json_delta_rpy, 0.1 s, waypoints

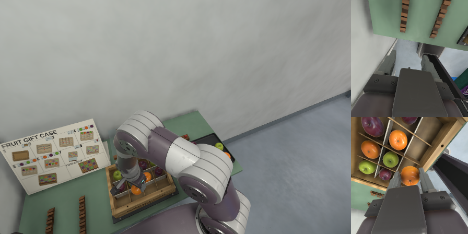R 345 19 125, 0 -1 -100, -77 -63 1, 50. L 244 408 169, -1 0 -100, 0 -100 0, 70. Base. Camera 15 -30 884, 63 -28 -72, -40 -92 0

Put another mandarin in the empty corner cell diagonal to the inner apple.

{"right": {"position": {"x": 0.6, "y": 71.2, "z": -1.1}, "rotation": {"roll": 0.8, "pitch": -0.2, "yaw": 0.7}, "grip": 0.51}, "left": {"position": {"x": 0.0, "y": 0.0, "z": -0.1}, "rotation": {"roll": 0.1, "pitch": -0.2, "yaw": -0.2}}}
